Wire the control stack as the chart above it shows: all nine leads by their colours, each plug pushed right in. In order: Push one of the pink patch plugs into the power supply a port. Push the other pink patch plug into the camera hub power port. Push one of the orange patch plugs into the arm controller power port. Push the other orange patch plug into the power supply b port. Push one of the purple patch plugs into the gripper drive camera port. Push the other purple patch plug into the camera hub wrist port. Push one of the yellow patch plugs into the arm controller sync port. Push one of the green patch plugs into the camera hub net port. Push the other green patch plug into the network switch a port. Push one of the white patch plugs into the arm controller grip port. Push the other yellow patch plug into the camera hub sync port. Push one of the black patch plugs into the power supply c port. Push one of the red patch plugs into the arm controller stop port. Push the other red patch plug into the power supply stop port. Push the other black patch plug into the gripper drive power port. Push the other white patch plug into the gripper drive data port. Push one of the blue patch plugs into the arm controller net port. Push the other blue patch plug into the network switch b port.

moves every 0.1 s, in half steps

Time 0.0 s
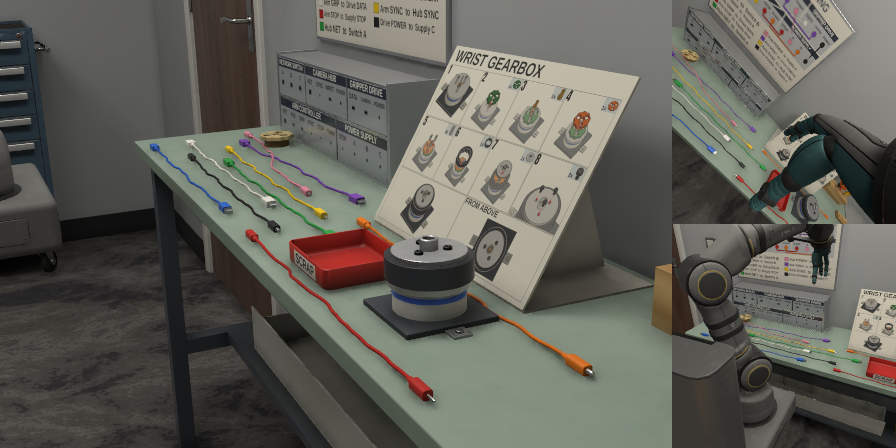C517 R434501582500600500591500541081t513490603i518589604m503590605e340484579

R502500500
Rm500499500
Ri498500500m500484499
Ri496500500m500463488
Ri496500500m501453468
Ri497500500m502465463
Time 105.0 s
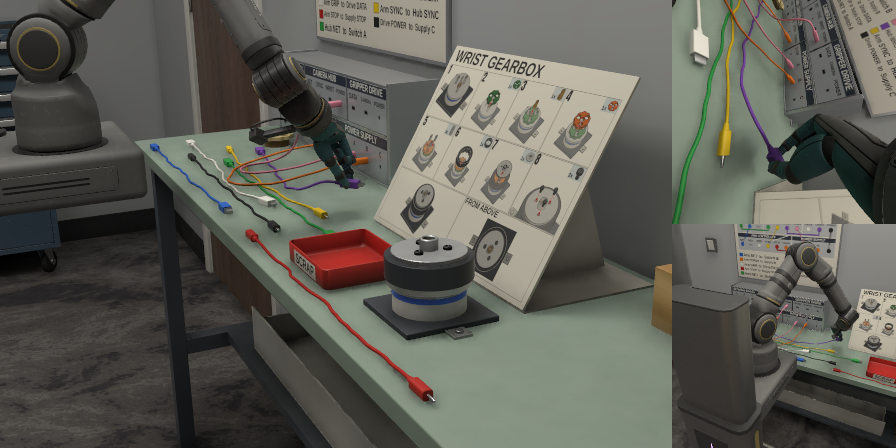C517 R503590598537593491533496594004t512528604i513551605m506538553e435489603

R506442534500478498500
R502438561501474498500
R495440575502472500500
R489444583500472500500
R479454585500472500500
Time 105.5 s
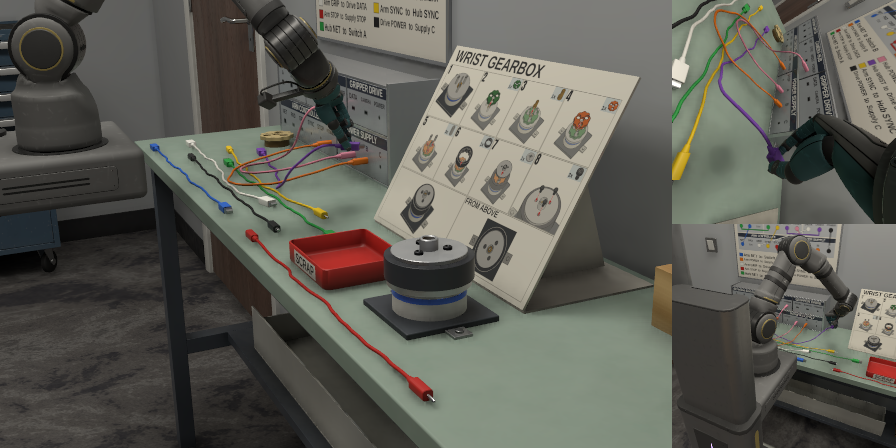C517 R503577611538592499514495599004t512528604i513551605m506538553e429483606

R470466588502470500500
R459478588502470500500
R455484587502472500500
R455490587502472500500
R461494585502472500500
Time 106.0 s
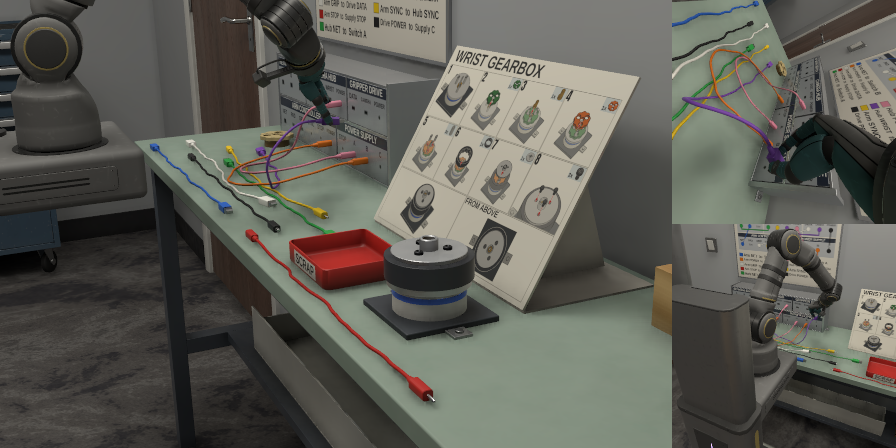C517 R494571631538592508491495599004t512528604i513551605m506538553e422479610

R483498582502470500500
R504504577502468500500
R527508570502470500500
R539510561502472500500
R542508547502480500500
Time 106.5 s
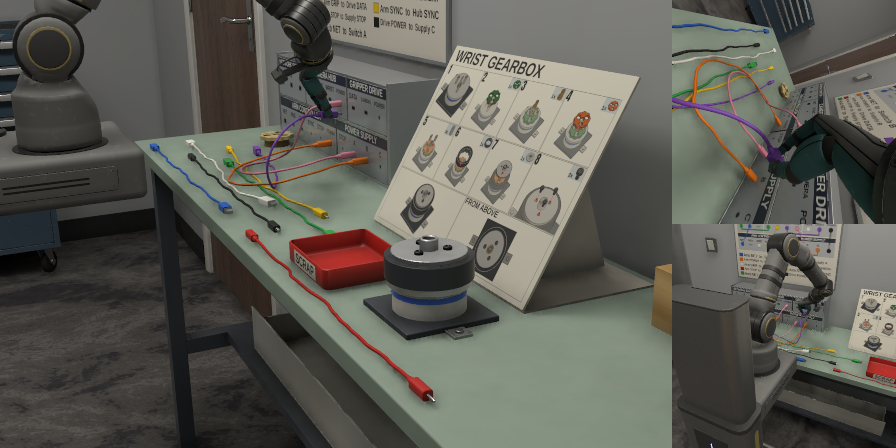C517 R495572649536592518468494594004t512528604i513551605m506538553e427483616

R537506532502488500500
R532502521502494500500
R526500512
R520498507
R514498505t505526488
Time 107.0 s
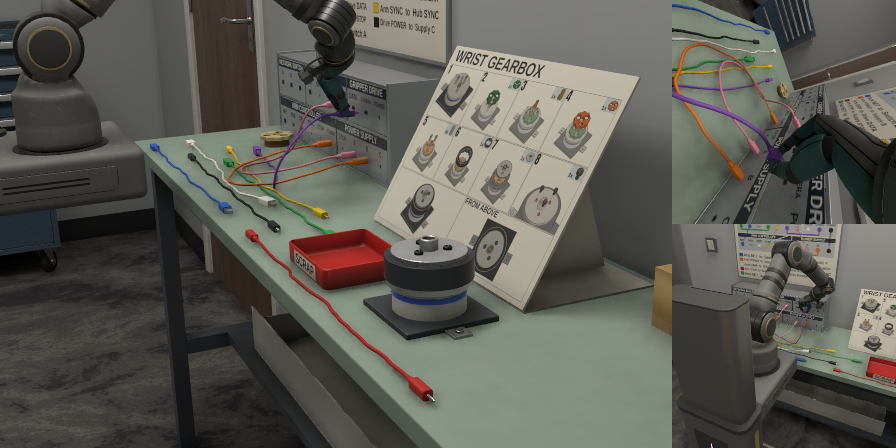C517 R502573655534592521462493592004t512528604i513551605m506538553e433489618

hold
hold
R501500498500500498500
hold
hold
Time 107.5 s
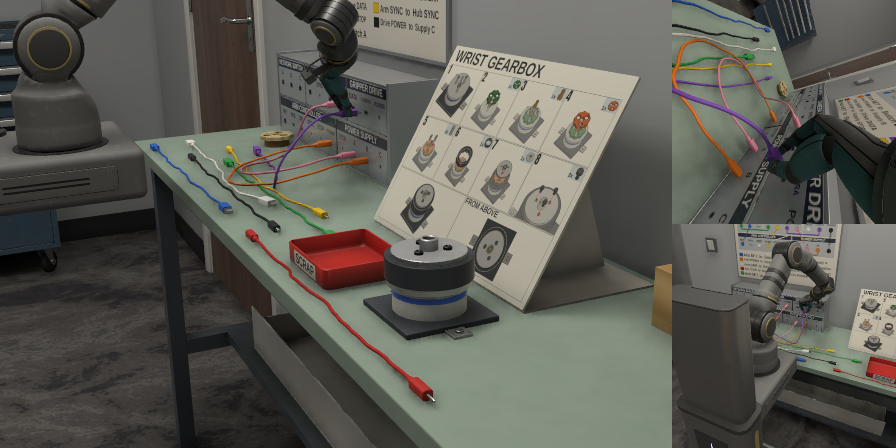C517 R503573655535591521462494592004t513528604i513551605m506538553e433489618

hold
R505500503503500495500
R511502504505500488500
R515502505
R515502505502500493500
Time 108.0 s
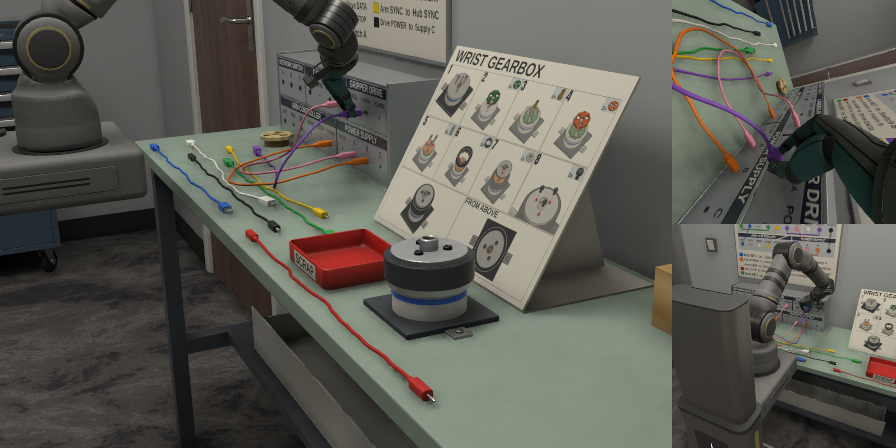C517 R505573656540589523461493592004t513528604i513551605m506538553e434490618

R515500505
R513500503
R511498502
hold
hold
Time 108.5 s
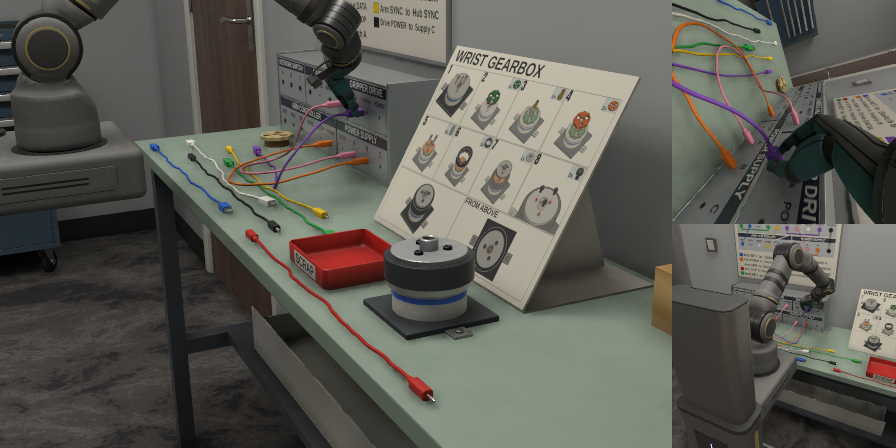C517 R506573656540589523461493592004t515528604i514551605m506538553e435491618

hold
R509500502t501526489
R511500502
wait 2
R504500501
R500500498
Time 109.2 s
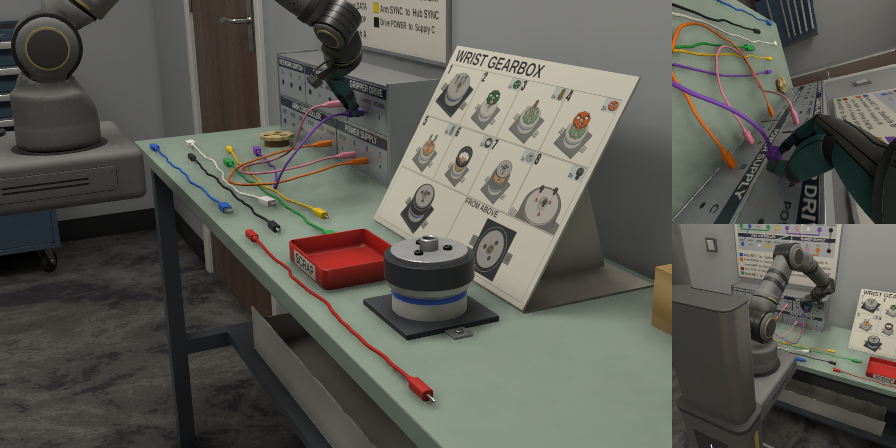C517 R506573656540589523461493592004t515528605i514551605m506538553e435491618

R493500498
R491500496
hold
R495498497
hold
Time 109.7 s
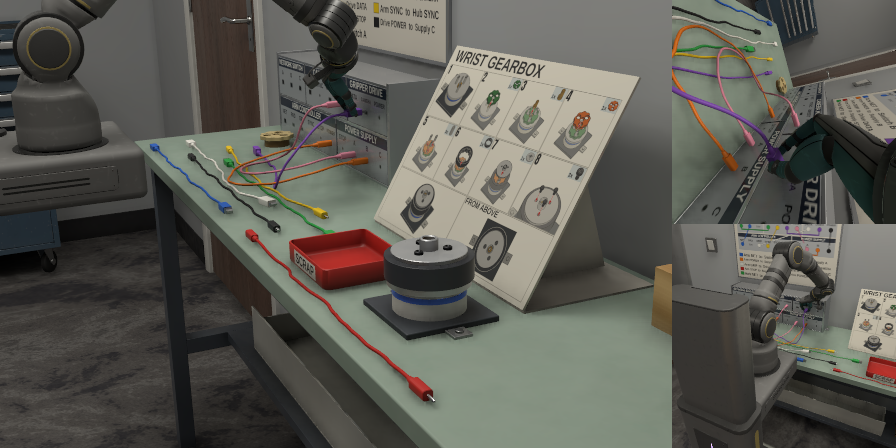C517 R505573655540588523461493592004t513528604i513551605m506538553e434489618

hold
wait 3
R503502503499500504500
R506504507498500507500
R510504508
R512502505
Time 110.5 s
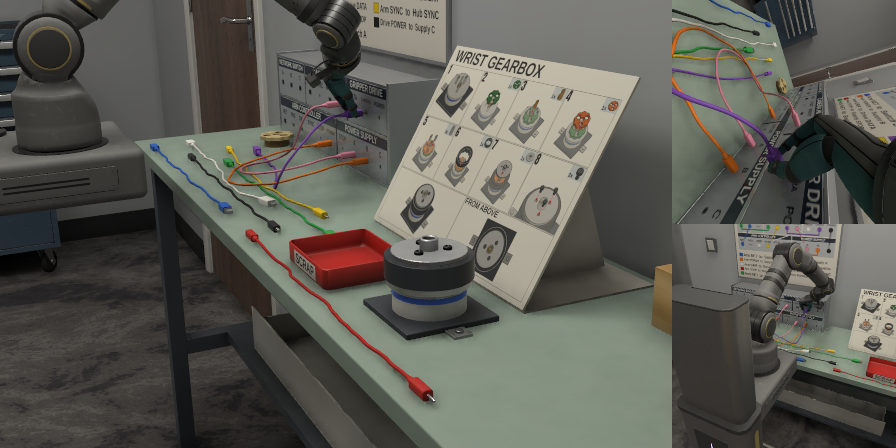C517 R506574656538590522461493592004t513528604i513551605m506538553e435491618

R511500502
hold
hold
hold
R511500502t503529486i506470484
R517500502t503530485i506470483
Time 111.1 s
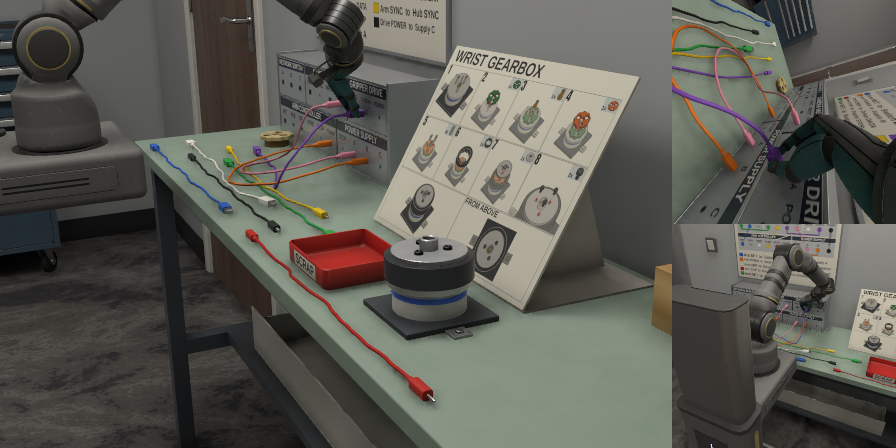C517 R507574657537590522461493592004t513528605i513551605m506538553e435492619

R524500505
R526502504i506470483
R523502503500502500500
Rt501530485i506470484
hold
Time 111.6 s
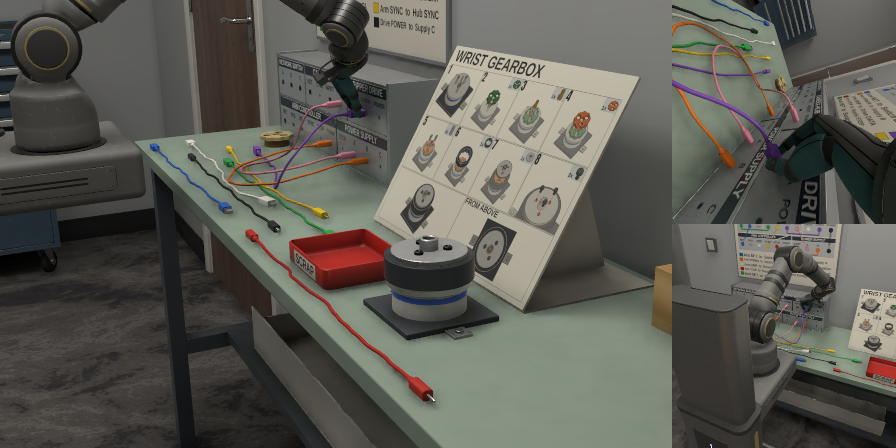C517 R508574657536590522461493592003t517529604i514552605m506538553e437494619

hold
R511502502
R506502501
hold
hold
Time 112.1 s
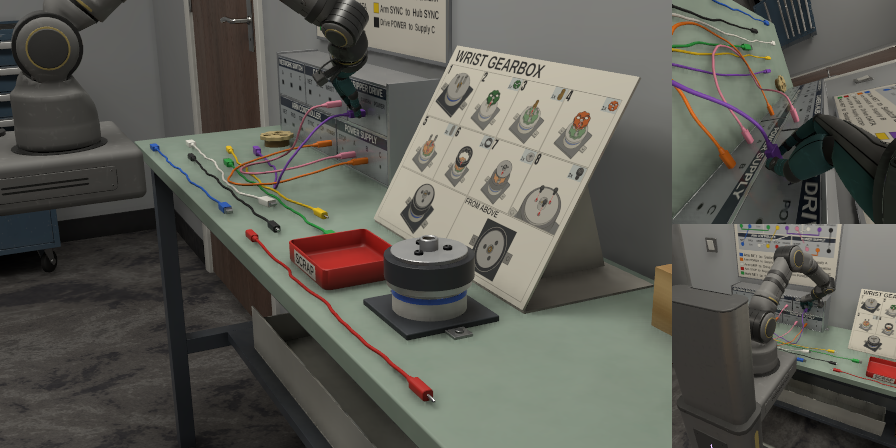C517 R508574657537590522461493592003t517529604i513552605m506538553e437493619

R513502501
R517502502
R521502501
R523502503
R523502503
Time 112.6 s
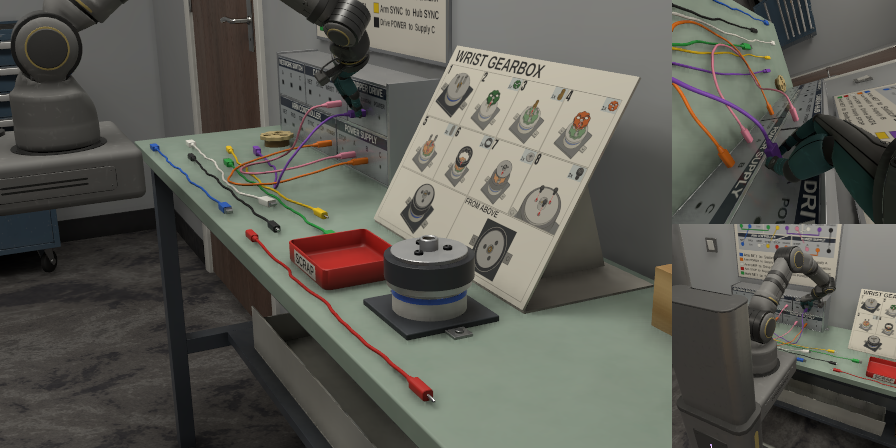C517 R509574658536590522461493592003t519530604i513552605m506538553e437494619

hold
hold
hold
R506500499
R495500497
R495500497
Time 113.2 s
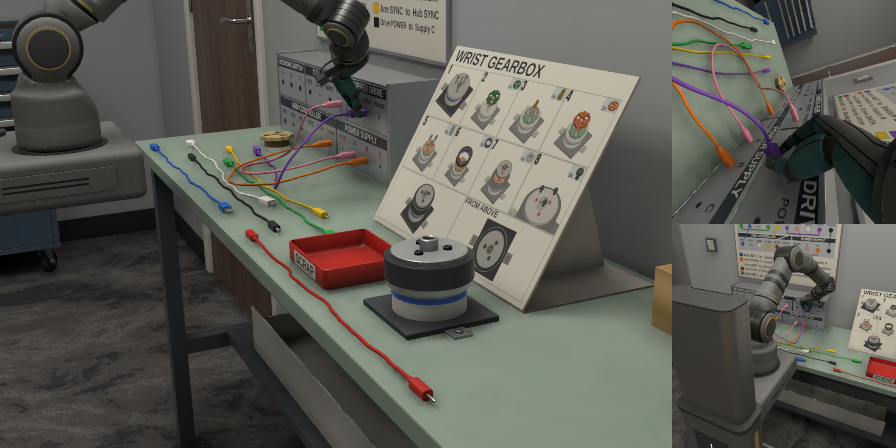C517 R509574658537590522461493592003t518530604i513553606m506538553e437493619

R498498499
hold
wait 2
Rt500516494i503483494
Rt500501500i500499500
Rt500499500i500501500
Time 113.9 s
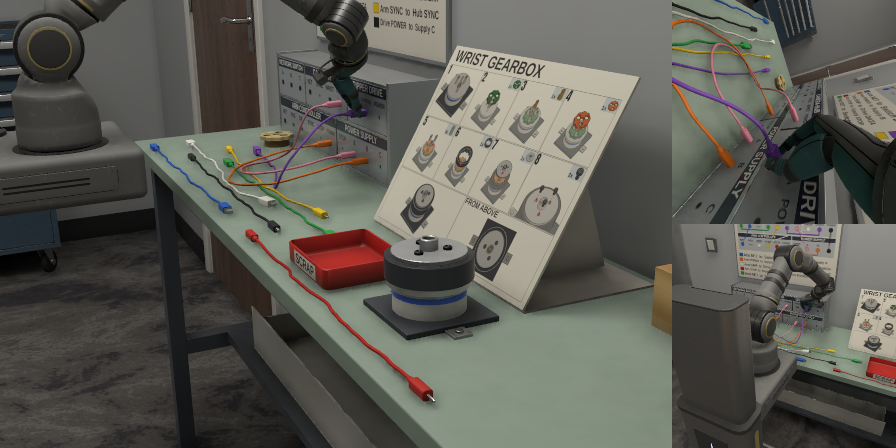C517 R508573658537590522462493592005t518529604i513554606m506538553e436493619

Rt500499500i500501500
R500500500t500499499i500501499
Rt500498499i500502499
Rt497493500i500505499m500499503
Rt496492500i500504500
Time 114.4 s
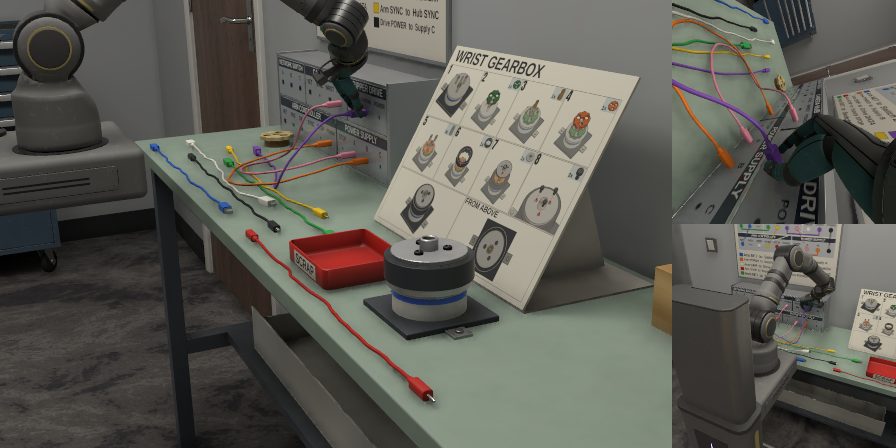C517 R508573658537590522462493592012t517524604i513558605m506537554e436493619

Rt496495500i500501500m500500505
Rt497498500m500500505
Rm500500505
Rm500500502
Rm500500502
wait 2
R491502496498500499500m499500501
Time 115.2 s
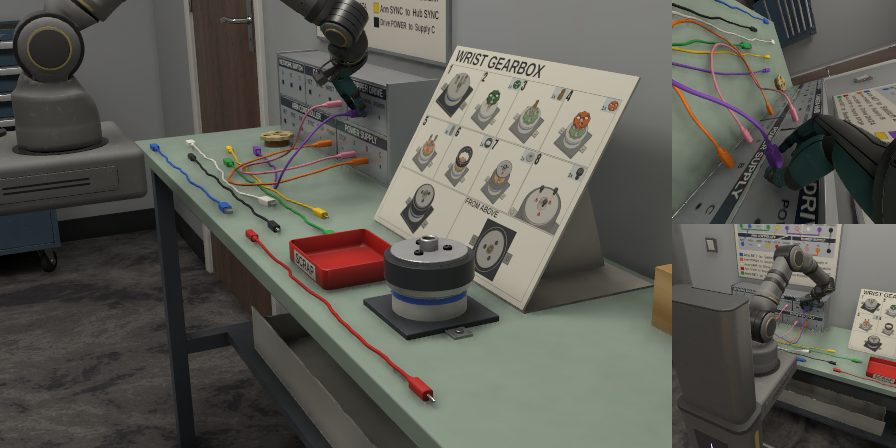C517 R508574658537590522462493592015t513520604i513558605m506537561e436493619

R480504493
R471504491497500497500m500500501
R471504491497500497500
R480504494
hold
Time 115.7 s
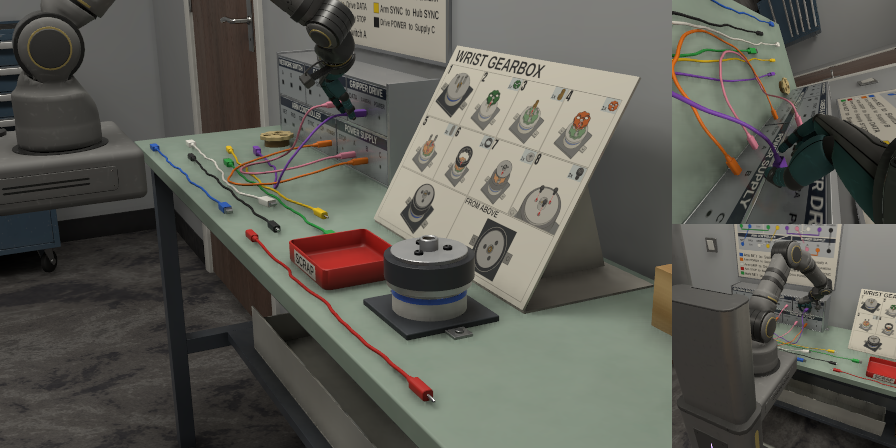C517 R503574656539590520462496592015t513520604i513558605m505537562e433489619

hold
hold
Rt500502500i500498500
Rt500504500i500496500
Ri500496500
Rt499503500i500495500
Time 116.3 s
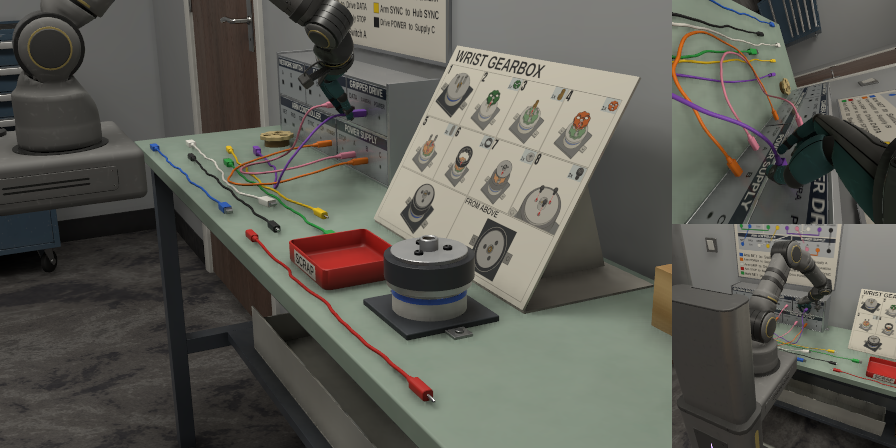C517 R503575656539590520462496592010t513523604i513555605m506537562e433489619

Rt499503500i500495500
Ri501495500
Rt500503500i500495500
Rt500503500i500495500
Rt500503500i500495500
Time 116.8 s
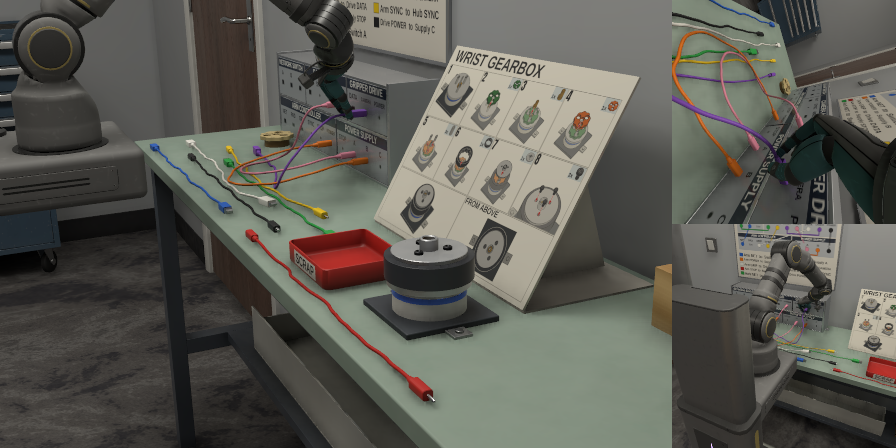C517 R503575656539590520462496592002t512527604i513548606m506537562e433489619

Rt500503501i501495500
Rt500503500i501495499
Rt500501500i500498499
Rt501505498i501495498m500500499
Rt501510497i502489496m500500497
